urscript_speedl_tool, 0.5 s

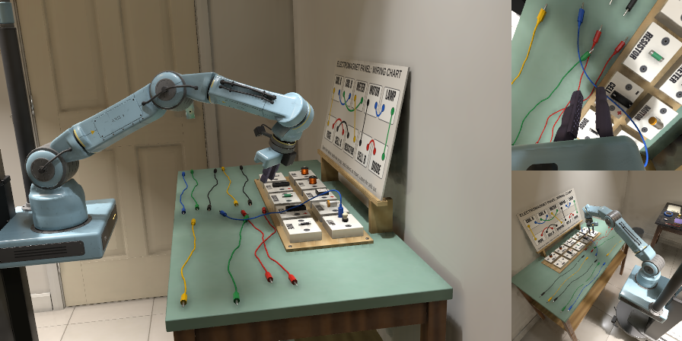R 19 367 1353, -34 90 27, 61 0 79, 21. Base. Camera 1304, -1 25 97, 100 6 0

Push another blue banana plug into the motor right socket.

speedl(in_tool([0.100, -0.010, 0.129, -0.26, 0.51, 0.38]), a=5)
rq_move(181)
set_base([0.000, 0.000, 0.000])
